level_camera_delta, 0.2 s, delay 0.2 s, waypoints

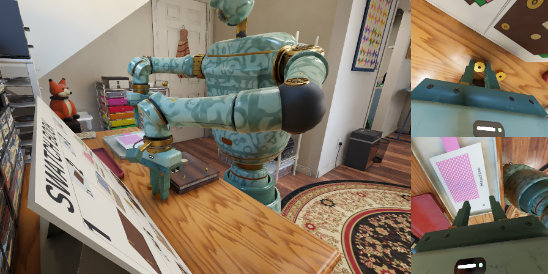R -256 207 844, 1 100 0, 79 0 61, 44. L -110 300 461, -1 100 -1, -80 -1 60, 22. Base. Camera 317, 1 31 95, 100 -2 0

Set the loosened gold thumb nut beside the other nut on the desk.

R501501499500500500499 L500502500500500500478 B500500500
